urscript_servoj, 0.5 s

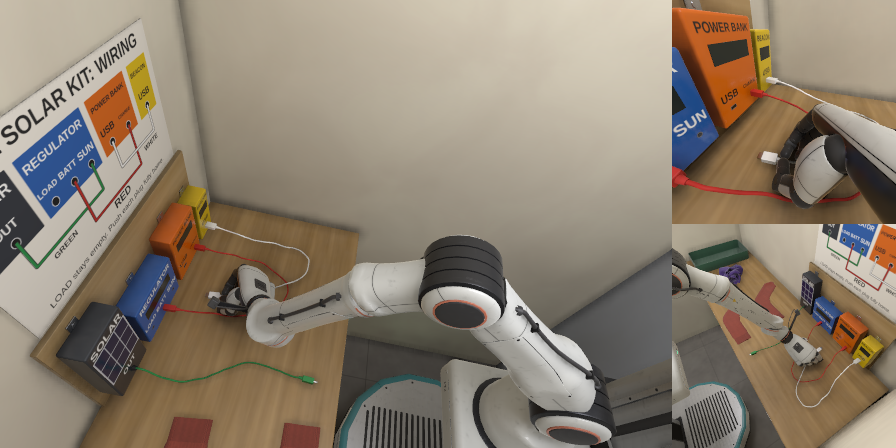R joints 7 47 100 -110 38 172, 763 -194 -2, 55 1 -84, 5 -100 2, 0, tips 25 54 154, 27 74 156, 9 62 103, -14 57 92, -30 56 83. Torso joints 541. Camera 530 238 892, -2 -66 -75, -97 -15 16
servoj([0.1199, 0.8125, 1.7539, -1.9174, 0.6640, 2.9995])
rq_move(255)
set_thumb([0.025, 0.054, 0.154])
set_index([0.027, 0.074, 0.156])
set_middle([0.009, 0.062, 0.103])
set_ring([-0.014, 0.057, 0.092])
set_little([-0.030, 0.056, 0.083])
set_torso([0.541])

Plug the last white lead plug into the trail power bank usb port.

servoj([0.1192, 0.8093, 1.7566, -1.9176, 0.6652, 2.9992])
rq_move(254)
set_thumb([0.025, 0.058, 0.152])
set_index([0.028, 0.070, 0.154])
set_middle([0.009, 0.061, 0.094])
set_ring([-0.014, 0.058, 0.084])
set_little([-0.030, 0.058, 0.076])
